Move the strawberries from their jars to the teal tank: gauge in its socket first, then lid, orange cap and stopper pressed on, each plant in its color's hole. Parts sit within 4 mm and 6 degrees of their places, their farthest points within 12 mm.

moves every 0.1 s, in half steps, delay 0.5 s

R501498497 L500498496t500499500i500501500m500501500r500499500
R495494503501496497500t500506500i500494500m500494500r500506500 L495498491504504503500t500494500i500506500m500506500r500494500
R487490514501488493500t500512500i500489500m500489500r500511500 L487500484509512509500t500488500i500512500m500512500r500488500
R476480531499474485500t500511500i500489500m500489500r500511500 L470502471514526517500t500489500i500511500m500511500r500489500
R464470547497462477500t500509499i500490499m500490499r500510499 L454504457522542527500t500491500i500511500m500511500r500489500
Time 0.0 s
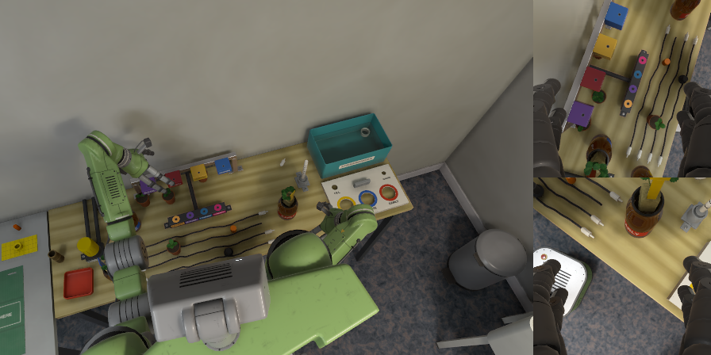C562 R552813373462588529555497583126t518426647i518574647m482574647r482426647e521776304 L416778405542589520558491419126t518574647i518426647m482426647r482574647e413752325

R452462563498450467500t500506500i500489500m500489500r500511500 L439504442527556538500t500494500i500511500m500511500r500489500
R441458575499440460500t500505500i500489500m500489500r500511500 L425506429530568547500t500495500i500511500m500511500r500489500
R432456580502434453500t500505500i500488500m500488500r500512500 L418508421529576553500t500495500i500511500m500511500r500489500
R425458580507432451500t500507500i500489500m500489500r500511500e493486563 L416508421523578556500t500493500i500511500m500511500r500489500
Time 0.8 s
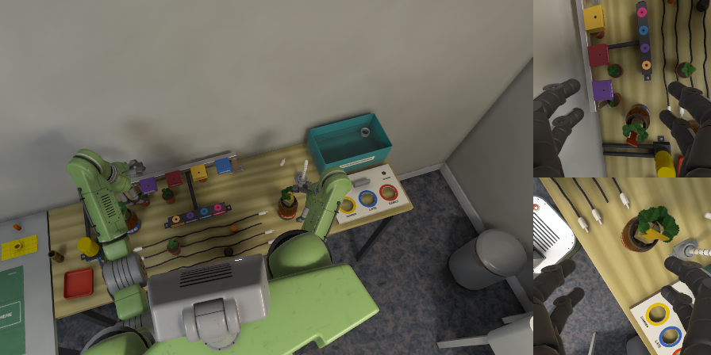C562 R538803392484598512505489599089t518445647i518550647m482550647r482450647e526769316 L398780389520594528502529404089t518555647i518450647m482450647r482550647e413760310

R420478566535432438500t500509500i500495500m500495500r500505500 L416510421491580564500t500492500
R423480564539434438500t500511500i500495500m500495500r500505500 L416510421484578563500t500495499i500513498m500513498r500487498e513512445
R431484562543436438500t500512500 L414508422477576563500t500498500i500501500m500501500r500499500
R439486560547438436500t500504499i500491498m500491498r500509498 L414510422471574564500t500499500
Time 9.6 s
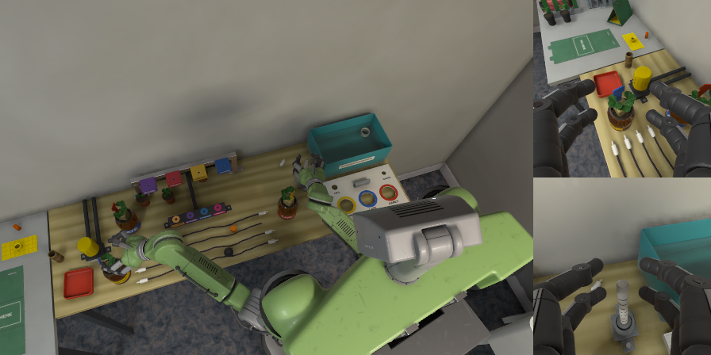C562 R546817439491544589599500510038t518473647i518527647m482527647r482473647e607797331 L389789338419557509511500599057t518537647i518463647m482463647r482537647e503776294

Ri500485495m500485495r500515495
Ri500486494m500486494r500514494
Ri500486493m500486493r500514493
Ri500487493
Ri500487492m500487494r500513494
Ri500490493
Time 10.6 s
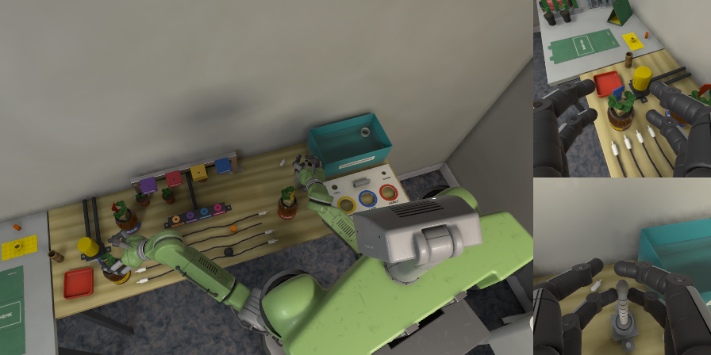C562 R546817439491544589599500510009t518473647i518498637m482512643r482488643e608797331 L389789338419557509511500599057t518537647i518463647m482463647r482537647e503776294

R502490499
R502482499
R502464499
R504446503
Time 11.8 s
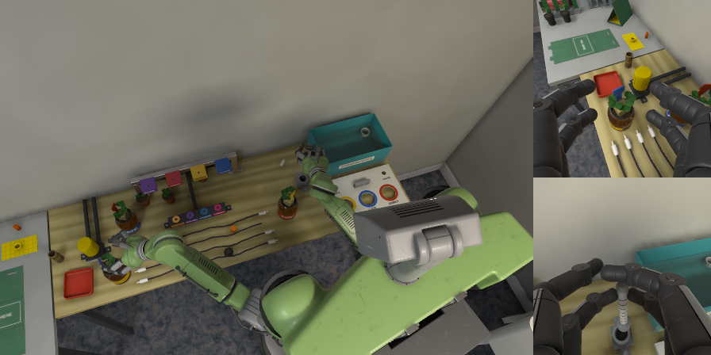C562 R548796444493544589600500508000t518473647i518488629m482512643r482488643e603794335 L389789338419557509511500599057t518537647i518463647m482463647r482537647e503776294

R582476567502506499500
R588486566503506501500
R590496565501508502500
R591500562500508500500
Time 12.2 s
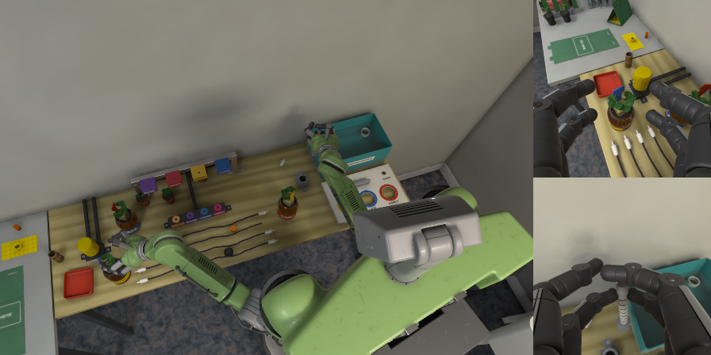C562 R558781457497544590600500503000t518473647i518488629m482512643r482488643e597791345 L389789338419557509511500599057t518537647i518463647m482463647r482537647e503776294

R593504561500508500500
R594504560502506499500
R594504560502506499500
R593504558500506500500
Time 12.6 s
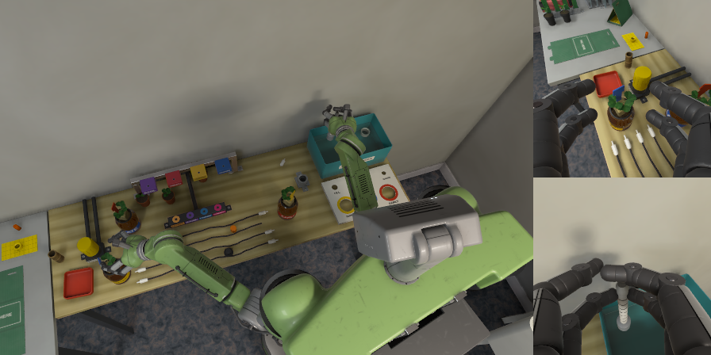C562 R574778470500544590600500499000t518473647i518488629m482512643r482488643e597790351 L389789338419557509511500599057t518537647i518463647m482463647r482537647e503776294

R590508556500508500500
R582518551
R567534543500506500500
R549552532
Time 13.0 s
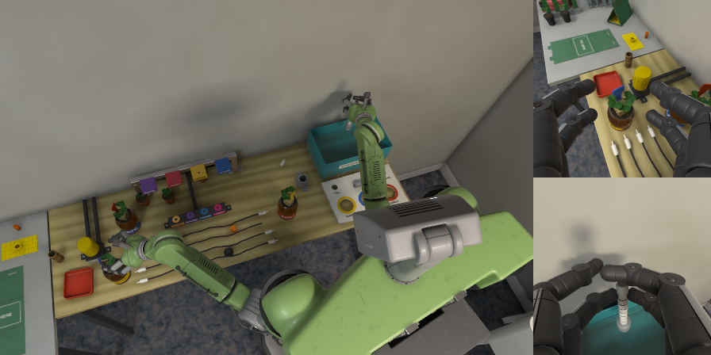C562 R596778485505544590600500494000t518473647i518488629m482512643r482488643e601787361 L389789338419557509511500599057t518537647i518463647m482463647r482537647e503776294

R529572520
R515584510
R505576504
R501562502
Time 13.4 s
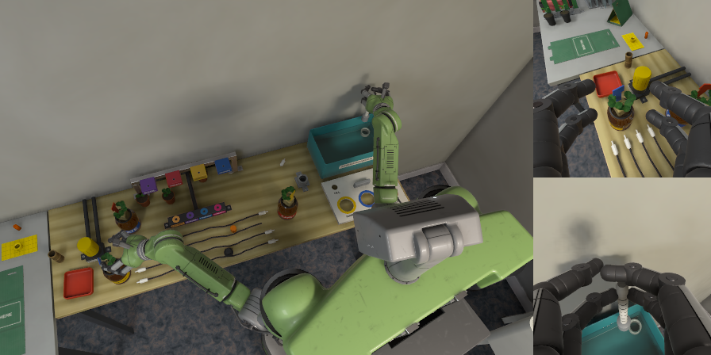C562 R611781495508544589600500491000t518473647i518488629m482512643r482488643e605785367 L389789338419557509511500599057t518537647i518463647m482463647r482537647e503776294

R500542500
R499522498
R501508497
hold
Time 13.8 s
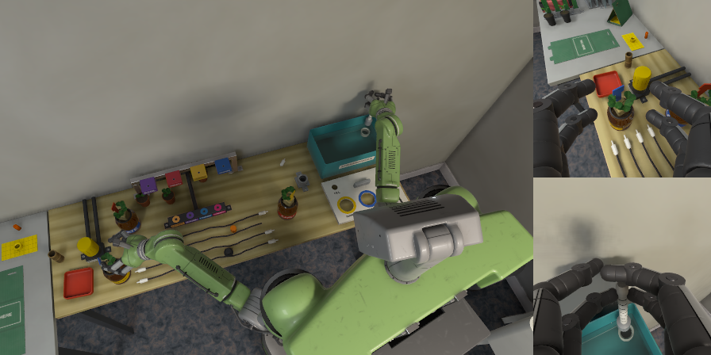C562 R617797499510545589599500489000t518473647i518488629m482512643r482488643e607787369 L389789338419557509511500599057t518537647i518463647m482463647r482537647e503776294

hold
hold
hold
hold
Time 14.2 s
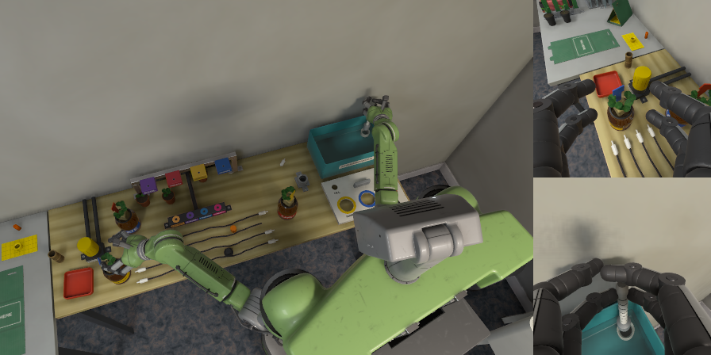C562 R617805500510544589599500489000t518473647i518488629m482512643r482488643e607788368 L389789338419557509511500599057t518537647i518463647m482463647r482537647e503776294

R499496498
hold
hold
hold
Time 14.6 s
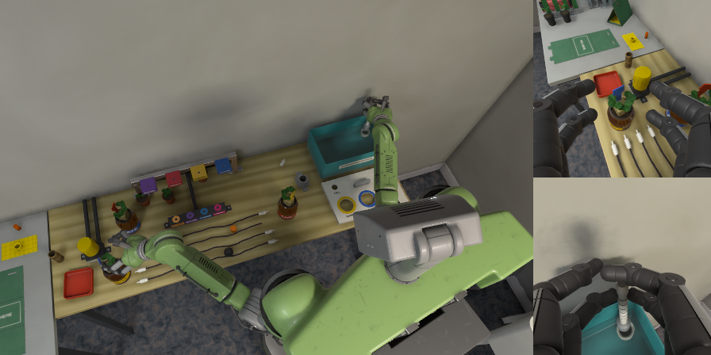C562 R617805500510544589599500489000t518473647i518488629m482512643r482488643e607788368 L389789338419557509511500599057t518537647i518463647m482463647r482537647e503776294

R500502496
R502506495
R503510494
R505512493
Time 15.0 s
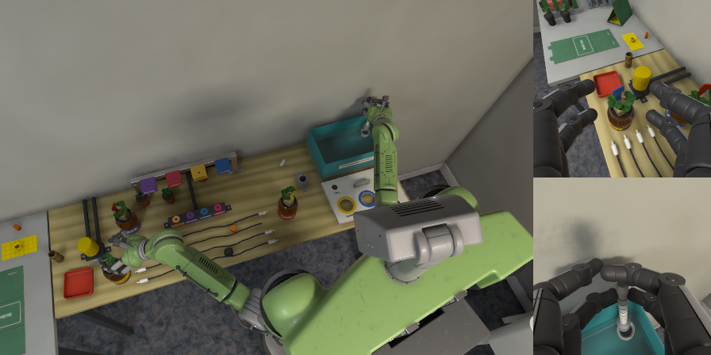C562 R617804500510544589599500489000t518473647i518488629m482512643r482488643e607788368 L389789338419557509511500599057t518537647i518463647m482463647r482537647e503776294

R505512493
R504508495
hold
R501500497
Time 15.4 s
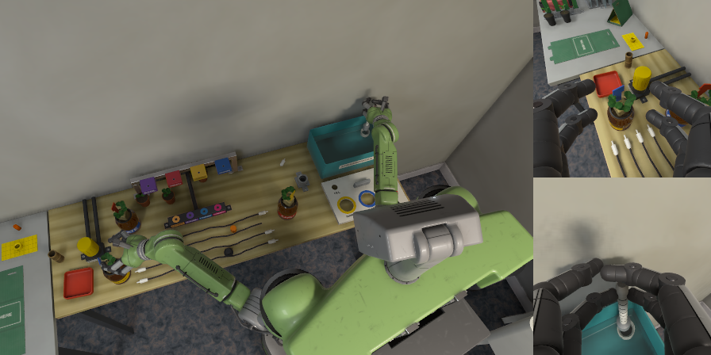C562 R617805499510544589599500489000t518473647i518488629m482512643r482488643e607788367 L389789338419557509511500599057t518537647i518463647m482463647r482537647e503776294

hold
hold
R502502499
R502508499497500499500
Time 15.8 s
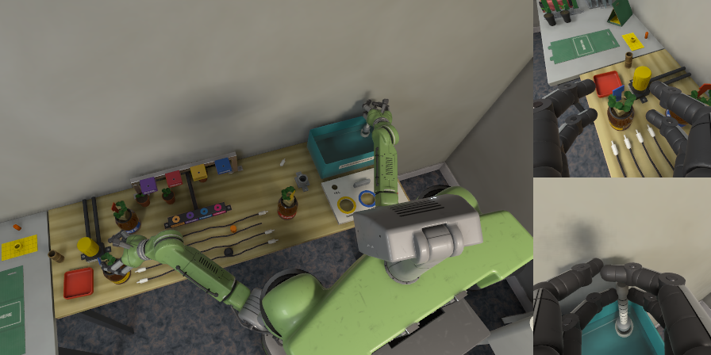C562 R618808499510544589599500489000t518473647i518488629m482512643r482488643e607789366 L389789338419557509511500599057t518537647i518463647m482463647r482537647e503776294

R500518500
R500526500498500501500
R502532499498500501500
R502528499
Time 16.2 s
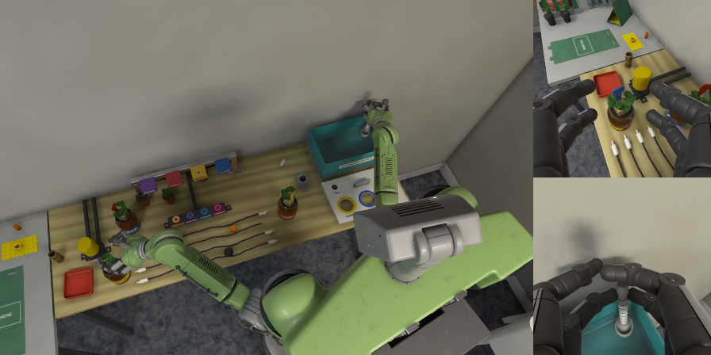C562 R618808499510544589599500489000t518473647i518488629m482512643r482488643e607789366 L389789338419557509511500599057t518537647i518463647m482463647r482537647e503776294

R501522497
R501512497
hold
hold
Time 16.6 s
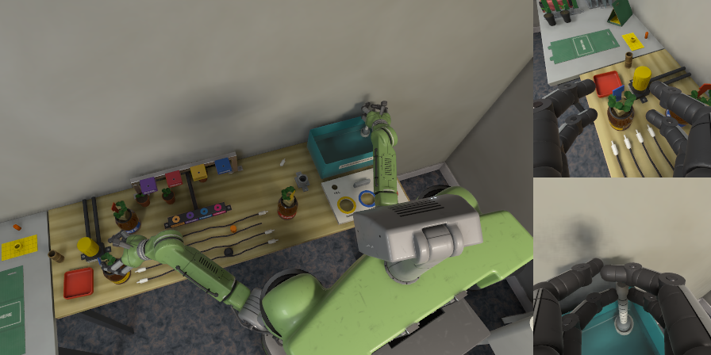C562 R618814499510546588599500489000t518473647i518488629m482512643r482488643e607789367 L389789338419557509511500599057t518537647i518463647m482463647r482537647e503776294

hold
Rm500507498r500493498
hold
hold
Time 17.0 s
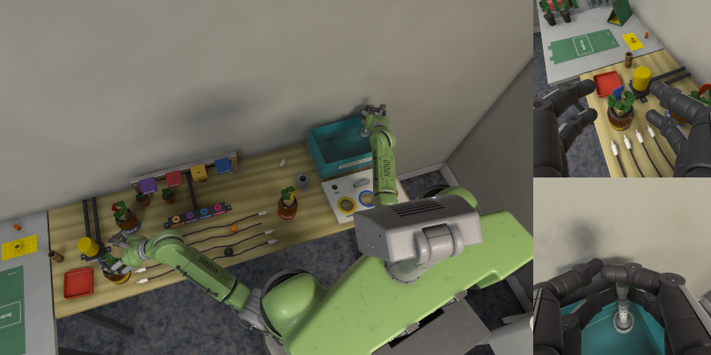C562 R618817499510546588599500489000t518473647i518488629m482512643r482488643e607790367 L389789338419557509511500599057t518537647i518463647m482463647r482537647e503776294

Rm500511501r500490501
Rm500508503r500491503
Rm500503503r500496503
hold
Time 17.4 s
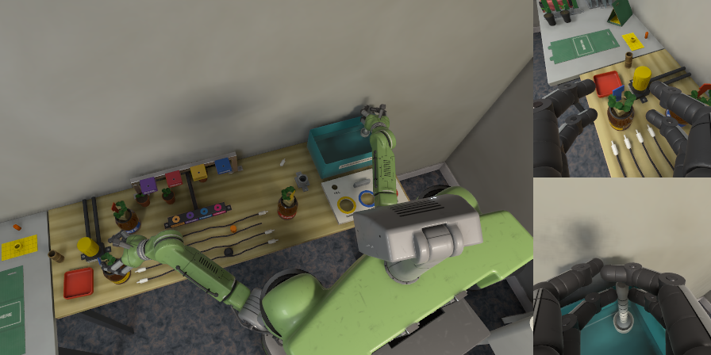C562 R618817499510546588599500489000t518473647i518488629m482516642r482485642e607790367 L389789338419557509511500599057t518537647i518463647m482463647r482537647e503776294

Rm500500502r500500502
Rr500500502
hold
Rm500500501
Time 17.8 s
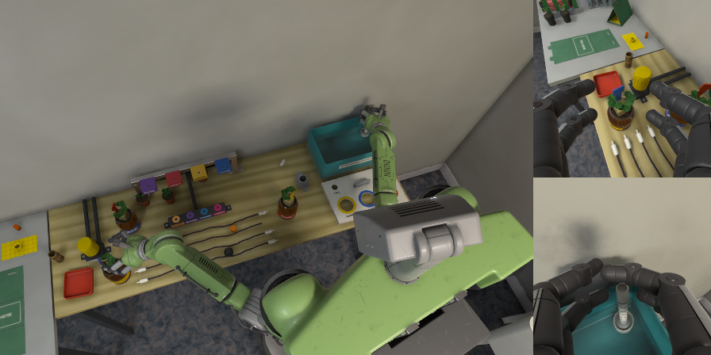C562 R618817499510546588599500489000t518473647i518488629m482525643r482475643e607790367 L389789338419557509511500599057t518537647i518463647m482463647r482537647e503776294

hold
hold
hold
R499496494t500502500i500523514
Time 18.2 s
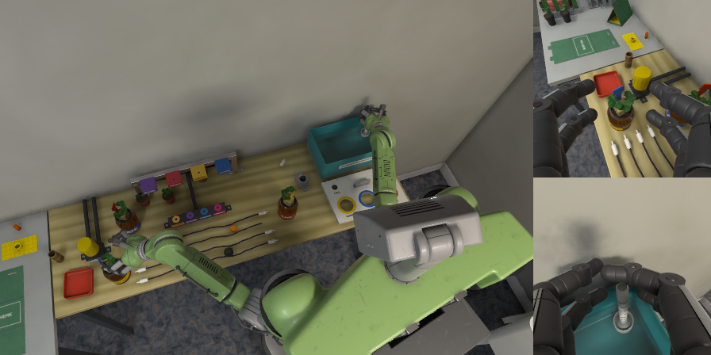C562 R618817499510546588599500489000t518473647i518488629m482525646r482475646e607790367 L389789338419557509511500599057t518537647i518463647m482463647r482537647e503776294

R499492485i500537518
R496486472
R497480461499496498500
R495478448494488494500
R496480438491480487500
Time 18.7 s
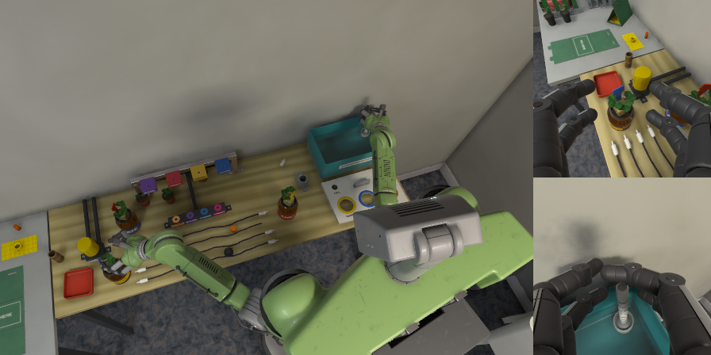C562 R618817499510546588599500489000t518473647i518488629m482525647r482475646e607790367 L389789338419557509511500599057t518537647i518463647m482463647r482537647e503776294

R495486432485468481500
R493494429479456475500e507508467
R493498429476446472500e508504482
R492502431474442469500e510496493
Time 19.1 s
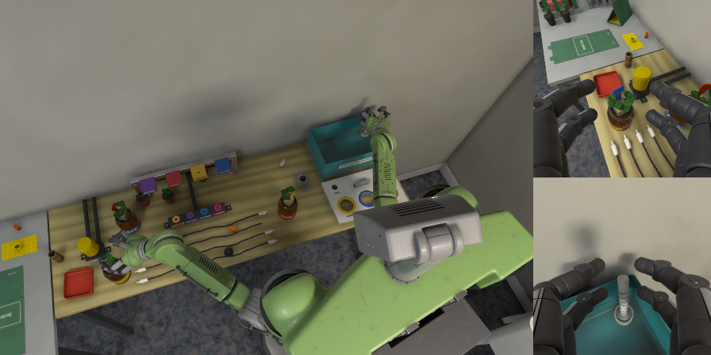C562 R618815494509546588600499490032t518475647i518523646m482525647r482475646e607791362 L389789338419557509511500599057t518537647i518463647m482463647r482537647e503776294

R493502433473440467500e510490506
R492506431473440467500
R492510431471440468500
R493514433470440466500
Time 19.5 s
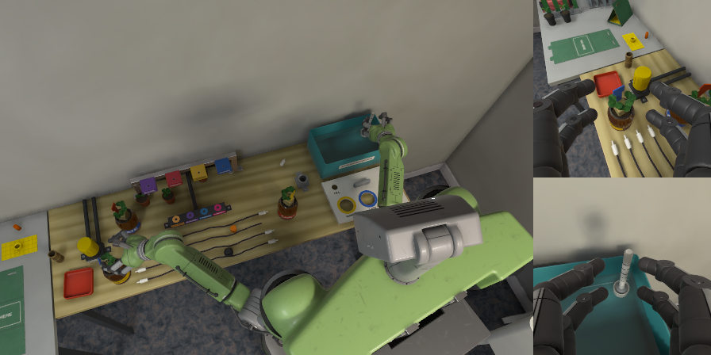C562 R616812480497555583598486512034t518475647i518525647m482525647r482475646e608793353 L389789338419557509511500599057t518537647i518463647m482463647r482537647e503776294

R493520433470438466500
R491524434470440466500
R491528437471440468500
R491534441471440468500
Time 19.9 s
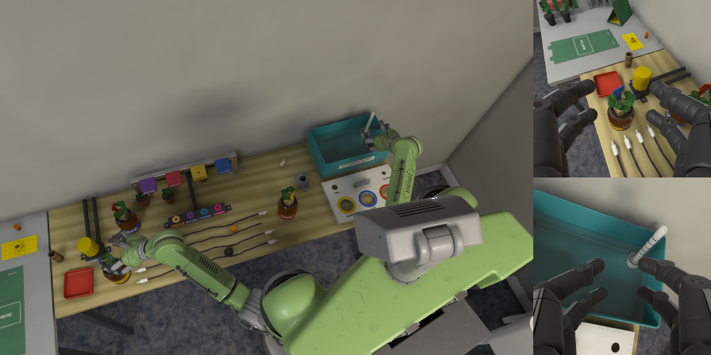C562 R613814466480572567579472554034t518475647i518525647m482525647r482475646e610792352 L389789338419557509511500599057t518537647i518463647m482463647r482537647e503776294

R489540447472440465500
R489544451473442467500
R490542457475448470500
R491538466478456476500
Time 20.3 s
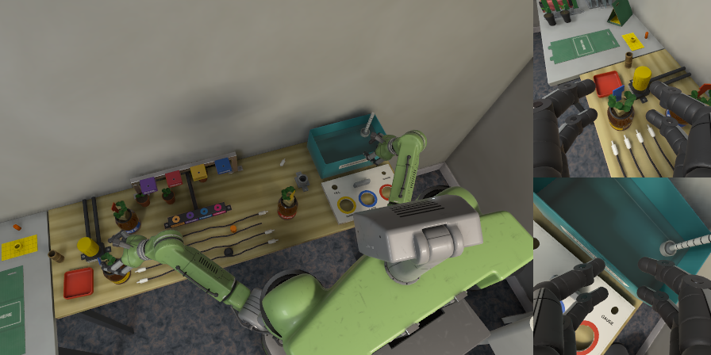C562 R611819449477590537536472589034t518475647i518525647m482525647r482475646e610788356 L389789338419557509511500599057t518537647i518463647m482463647r482537647e503776294

R494528476484470484500
R497518486492482489500
R498508492496490493500
hold
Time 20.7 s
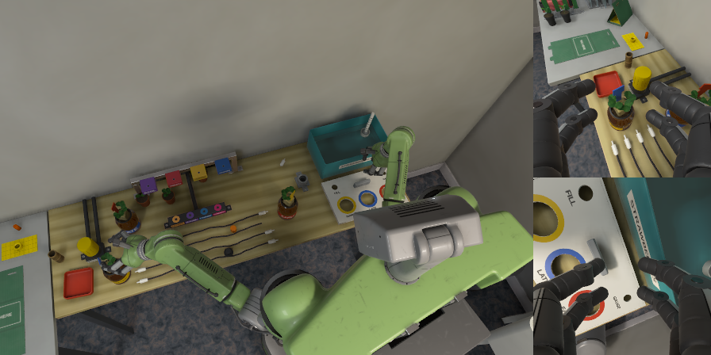C562 R609826439487598514495485599034t518475647i518525647m482525647r482475646e608788357 L389789338419557509511500599057t518537647i518463647m482463647r482537647e503776294

R501500497
hold
hold
hold
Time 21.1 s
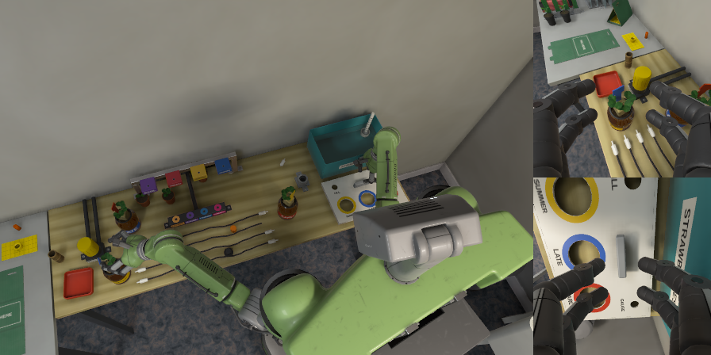C562 R608833433500600500470500595034t518475647i518525647m482525647r482475646e606788358 L389789338419557509511500599057t518537647i518463647m482463647r482537647e503776294

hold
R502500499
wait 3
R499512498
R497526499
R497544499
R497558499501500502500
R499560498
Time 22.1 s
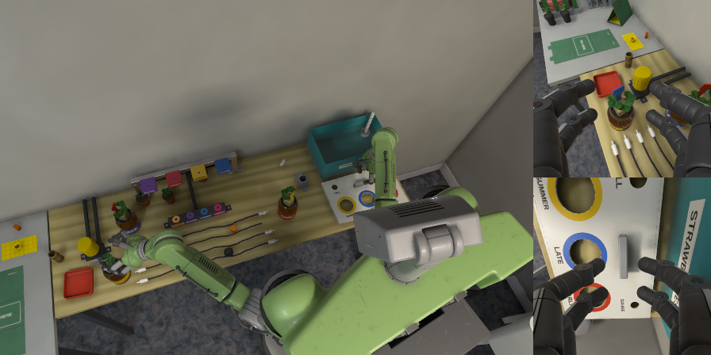C562 R608833433500600500469500595034t518475647i518525647m482525647r482475646e606788358 L389789338419557509511500599057t518537647i518463647m482463647r482537647e503776294

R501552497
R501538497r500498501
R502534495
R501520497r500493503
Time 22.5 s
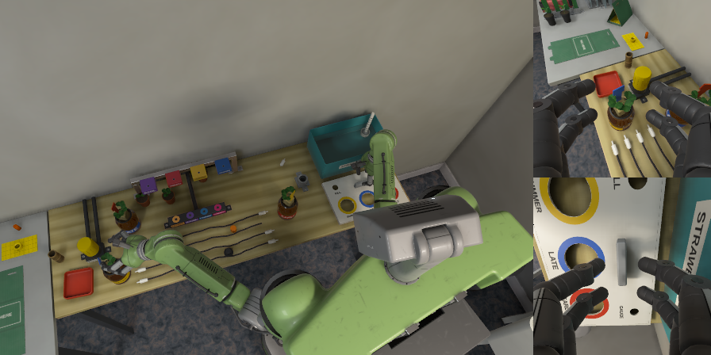C562 R608839433500600500469500595034t518475647i518525647m482525647r482475646e606790358 L389789338419557509511500599057t518537647i518463647m482463647r482537647e503776294

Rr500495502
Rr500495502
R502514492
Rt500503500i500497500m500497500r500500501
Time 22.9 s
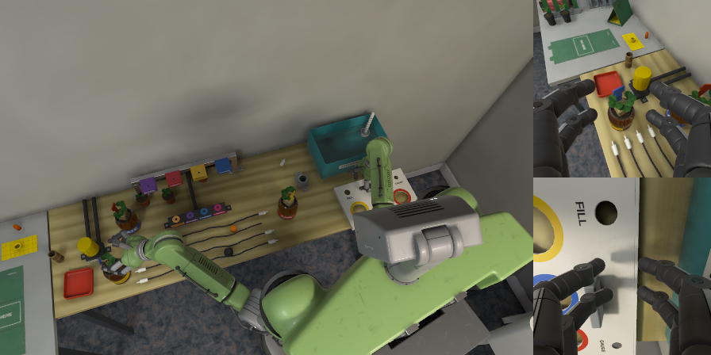C562 R607849434500600500469500595034t518475647i518525647m482525647r482480645e606792357 L389789338419557509511500599057t518537647i518463647m482463647r482537647e503776294

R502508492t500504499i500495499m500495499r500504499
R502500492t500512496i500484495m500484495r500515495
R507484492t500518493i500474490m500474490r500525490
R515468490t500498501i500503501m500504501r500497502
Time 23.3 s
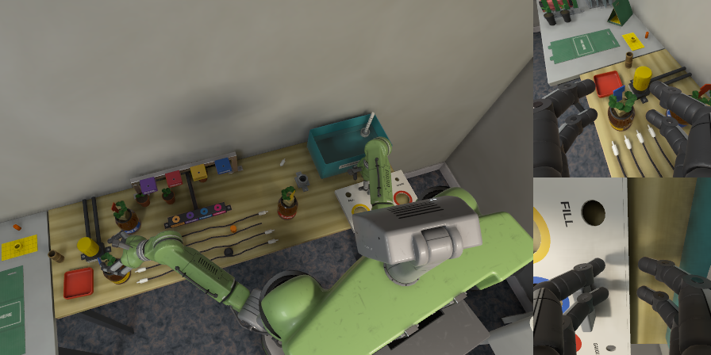C562 R607849434501600500469501595034t518475647i518525647m482525647r482476646e606792358 L389789338419557509511500599057t518537647i518463647m482463647r482537647e503776294

R529454482e508500489
R540450474501500502500t500489504e510500485
R549456469501498502500i500507502m500506502e511498483
R549468469e509496484
